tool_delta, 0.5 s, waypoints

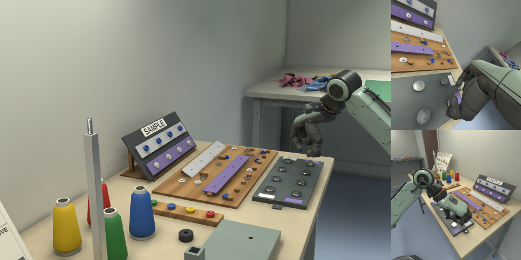R 328 428 1188, -1 100 0, -32 0 95, 19, tips 22 28 129, 23 80 130, 8 52 86, -13 49 76. Camera 1272, 0 28 96, 100 1 0

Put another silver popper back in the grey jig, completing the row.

R604669504500499477499t500502500i499502500m500500504r500499503
